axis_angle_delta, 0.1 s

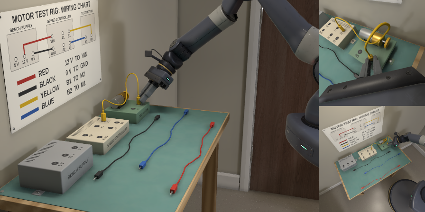R 620 -270 60, 66 24 -71, 34 -94 0, 11. Base. Camera 730 1176 524, -11 -94 -32, -99 12 -1

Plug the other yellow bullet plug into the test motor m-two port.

position: 0.0 0.0 0.0; rotation: 0.88 -0.21 0.43 0.1; gripper: 2.3
base: 0.0 0.0 0.0
